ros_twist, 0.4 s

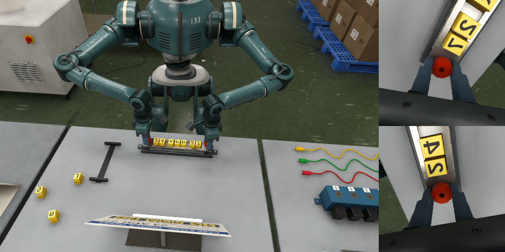R 413 -139 56, 0 0 -100, 100 -5 0, 28. L 438 113 55, -1 -1 -100, -99 -16 1, 28. Base. Camera 1100 9 822, -71 3 -71, 2 100 2

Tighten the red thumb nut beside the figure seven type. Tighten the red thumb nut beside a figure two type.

right_twist: {linear: {x: -0.001, y: -0.002, z: 0.000}, angular: {x: -0.01, y: 0.01, z: -1.98}}
right_gripper: {position: 0.023}
left_twist: {linear: {x: 0.001, y: -0.002, z: 0.000}, angular: {x: 0.01, y: -0.01, z: -1.94}}
left_gripper: {position: 0.024}
cmd_vel: {linear: {x: 0.000, y: 0.000}, angular: {z: 0.000}}
